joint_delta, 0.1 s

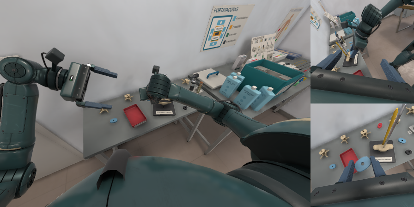R joints 50 29 -55 124 -156 105 65, 482 -111 218, 66 -2 -75, -5 -100 -1, 45. L joints 44 23 -19 108 97 -90 117, 421 43 337, -8 -90 -44, -86 29 -42, 110. Torso joints 394. Base. Camera 106 -23 563, 67 -20 -72, -29 -96 0

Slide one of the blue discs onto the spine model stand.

R604514475450556582618495 L499500500500500500499500 T501
